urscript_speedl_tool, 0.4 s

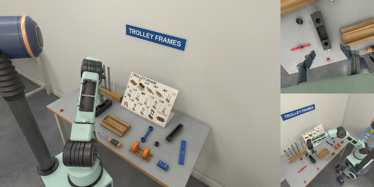R -284 826 1011, 0 100 -2, 81 -2 -59, 100. Base. Camera 974, 3 60 80, 100 -6 0

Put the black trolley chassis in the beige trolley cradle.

speedl(in_tool([0.128, -0.020, 0.104, 0.01, 0.02, -0.10]), a=5)
rq_move(70)
set_base([0.000, 0.000, 0.000])
